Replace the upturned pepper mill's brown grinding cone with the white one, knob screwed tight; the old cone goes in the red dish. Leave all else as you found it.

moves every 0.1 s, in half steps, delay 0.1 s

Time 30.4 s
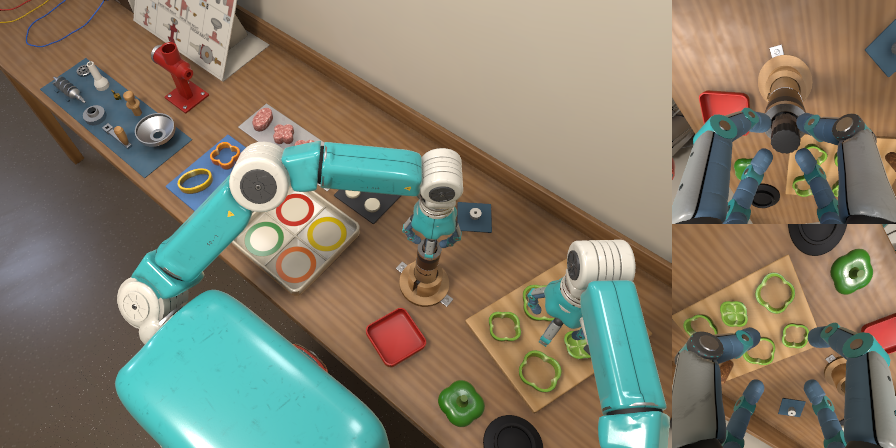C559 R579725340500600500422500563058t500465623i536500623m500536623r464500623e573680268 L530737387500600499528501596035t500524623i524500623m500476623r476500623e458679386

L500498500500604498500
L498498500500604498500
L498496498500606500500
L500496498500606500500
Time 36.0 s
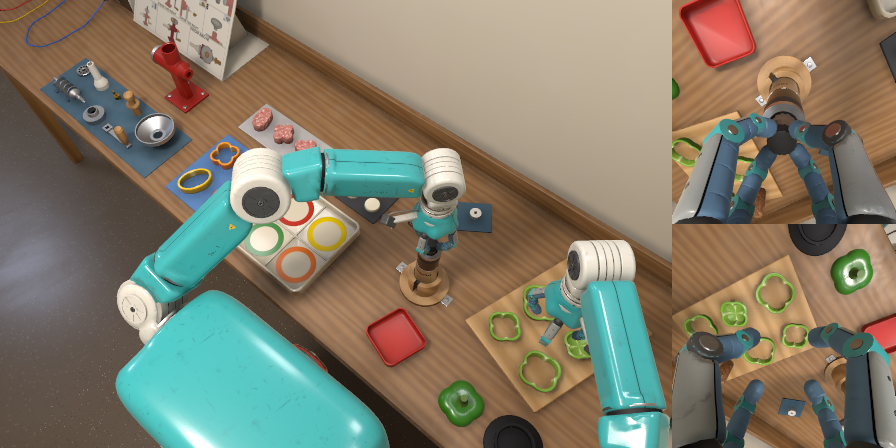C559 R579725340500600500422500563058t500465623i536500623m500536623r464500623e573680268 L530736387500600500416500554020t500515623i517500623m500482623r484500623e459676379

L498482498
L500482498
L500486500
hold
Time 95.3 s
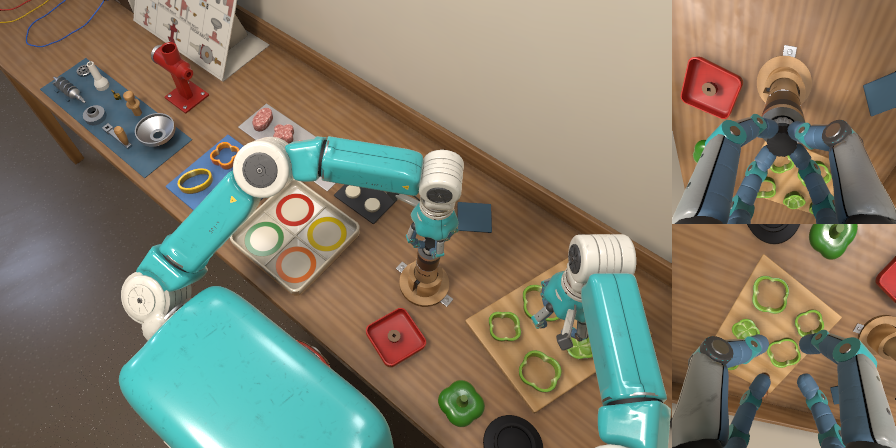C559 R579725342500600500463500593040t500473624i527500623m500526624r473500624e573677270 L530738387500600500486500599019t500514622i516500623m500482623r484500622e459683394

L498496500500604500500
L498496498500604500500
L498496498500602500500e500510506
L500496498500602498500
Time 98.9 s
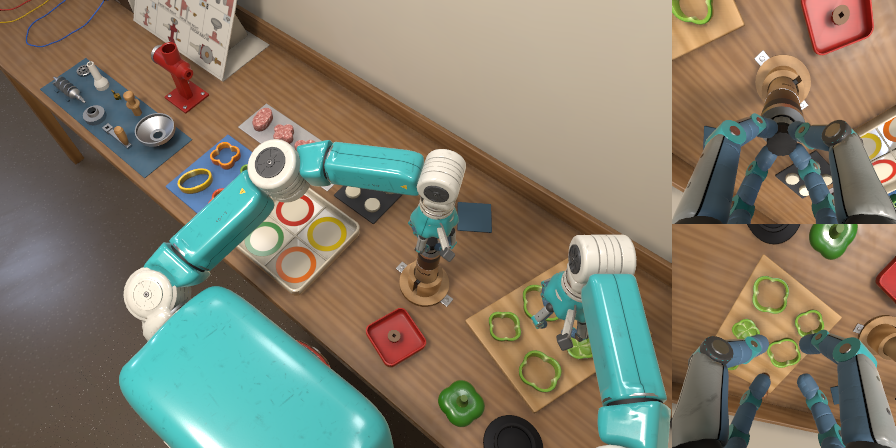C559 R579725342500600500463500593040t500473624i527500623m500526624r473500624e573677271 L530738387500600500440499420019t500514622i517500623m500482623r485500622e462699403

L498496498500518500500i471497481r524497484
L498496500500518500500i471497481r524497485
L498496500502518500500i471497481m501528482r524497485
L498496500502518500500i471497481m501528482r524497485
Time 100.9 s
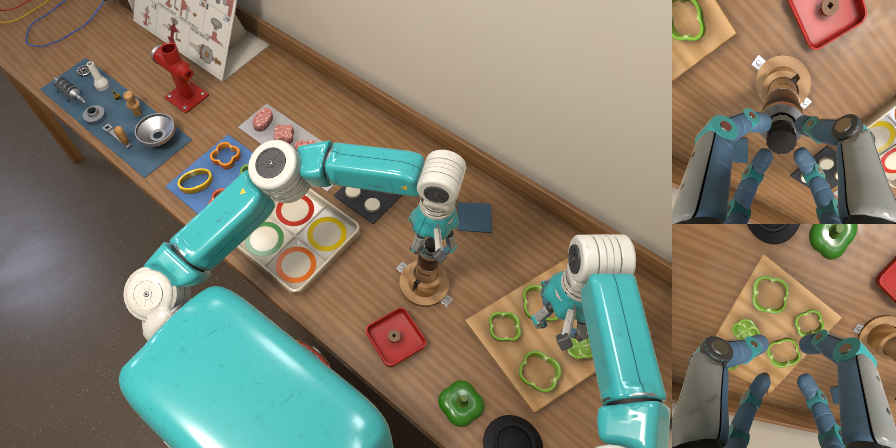C559 R579725342500600500463500593040t500473624i527500623m500526624r473500624e573677271 L530738387500600500429499429033t500522623i524500623m500476623r478500622e462699403

L494452500t500522501i522500500m500478500r477500501
L489434507500498500500t500518500r481500500
L472432520500494500500e472458502
L445450538500486500500e448458532
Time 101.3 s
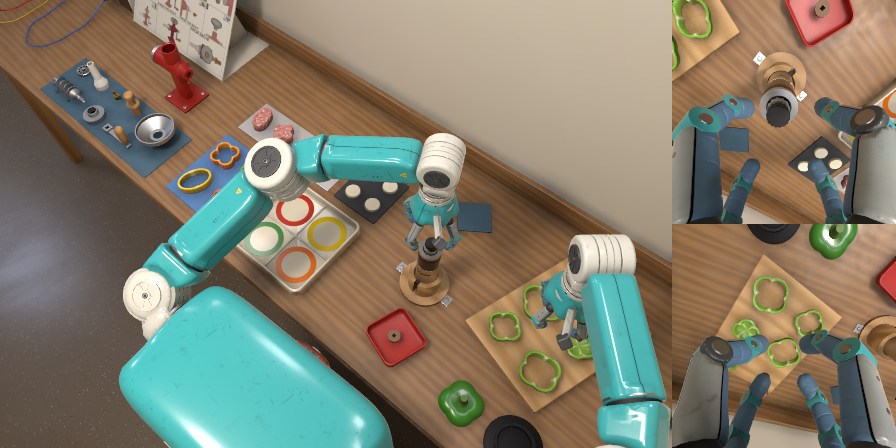C559 R579725342500600500463500593040t500473624i527500623m500526624r473500624e573677271 L529727388500600500430499428074t500544624i543500623m500457624r457500624e461695400

L424468554500478500500e426470556
L418476559500476500500e416474557
L418480559500478500500e416476549
L420480556502478500500m500499500e417482543
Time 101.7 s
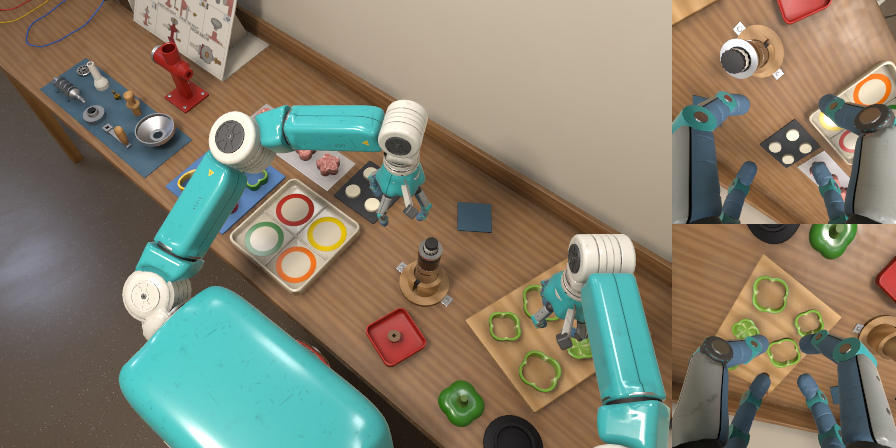C559 R579725342500600500463500593040t500473624i527500623m500526624r473500624e573677271 L513721400500600500442500418079t500546623i546500623m500454623r453500623e447687410

L418480559502478500500
L418480559500478500500
L424482556500480500500
L432484550500482502500
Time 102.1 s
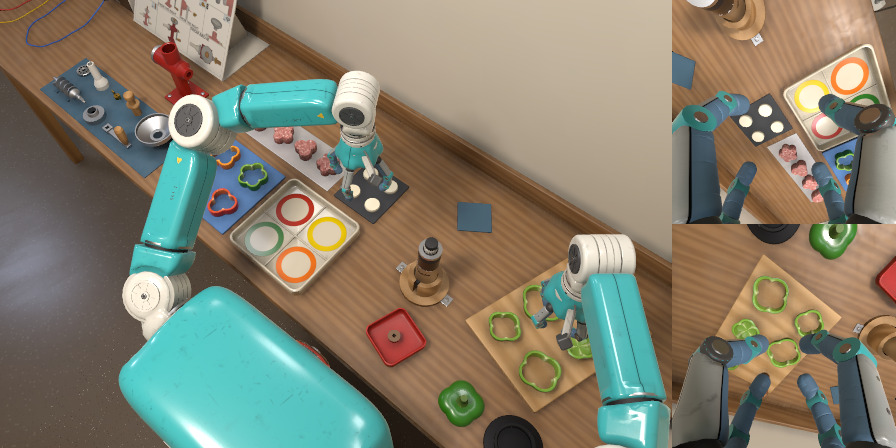C559 R579725342500600500463500593040t500473624i527500623m500526624r473500624e573677271 L495717413501600500457500410080t500546623i546500623m500454623r453500623e428685419

L443486539500484502500e447494510
L460488527500488500500e458484499
L475490516e474484496
L490494505500498500500
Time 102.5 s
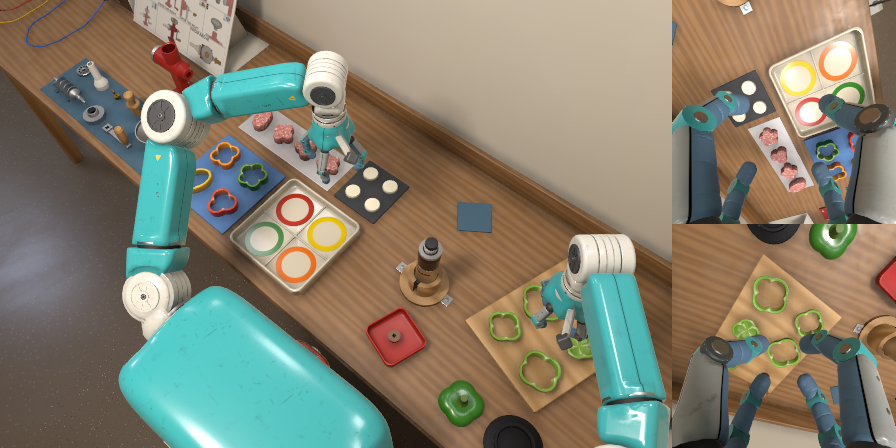C559 R579725342500600500463500593040t500473624i527500623m500526624r473500624e573677271 L484715421500600500467500406080t500546623i546500623m500453623r453500623e416683421

hold
L500498500
hold
hold
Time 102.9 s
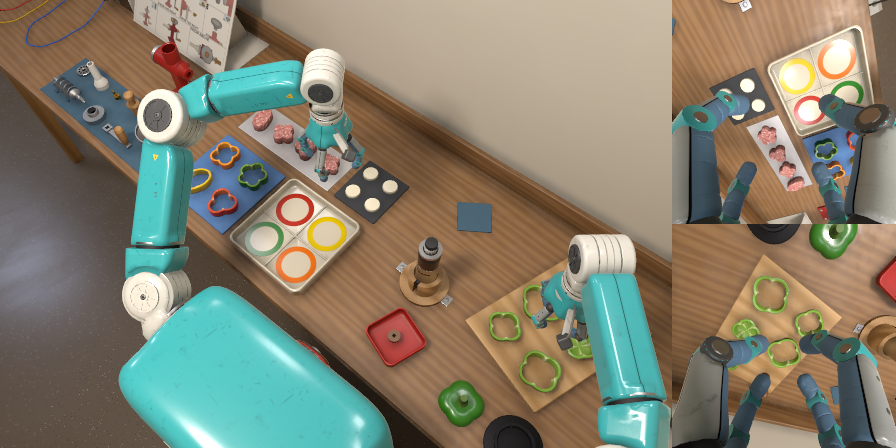C559 R579725342500600500463500593040t500473624i527500623m500526624r473500624e573677270 L483715421500600500467500406080t500546623i546500623m500453623r453500623e415682421

hold
hold
hold
hold
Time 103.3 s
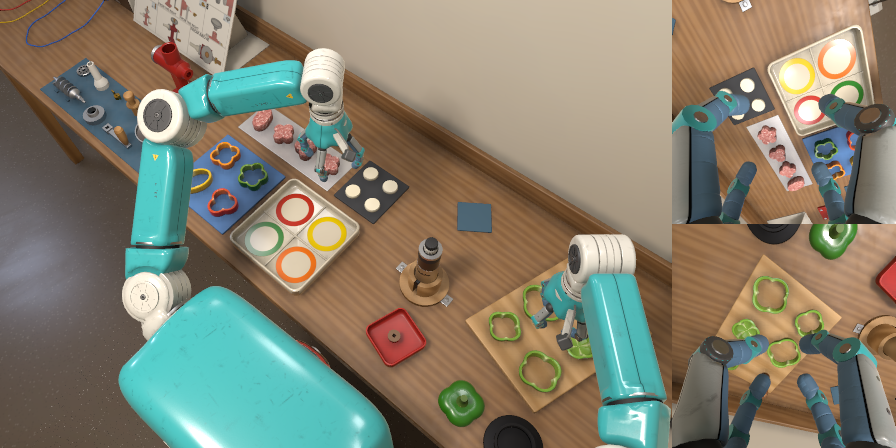C559 R579725342500600500463500593040t500473624i527500623m500526624r473500624e573677270 L483715421500600500467500406080t500546623i546500623m500453623r453500623e415682421

hold
hold
hold
hold
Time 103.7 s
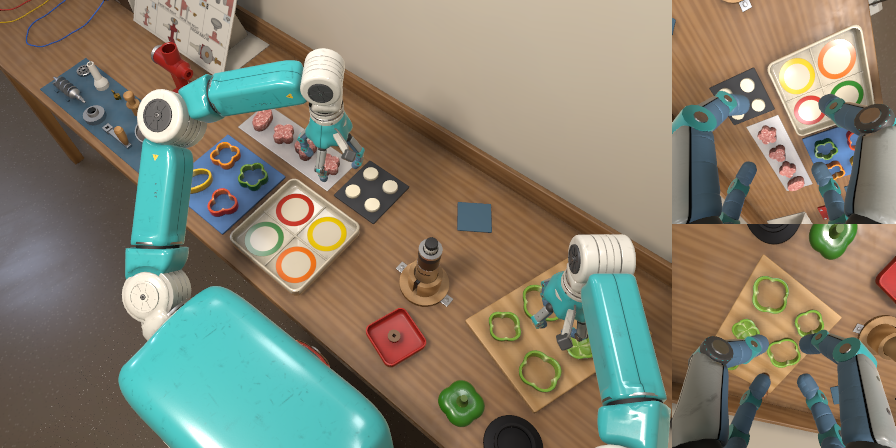C559 R579725342500600500463500593040t500473624i527500623m500526624r473500624e573677270 L483715421500600500467500406080t500546623i546500623m500453623r453500623e415682421

done
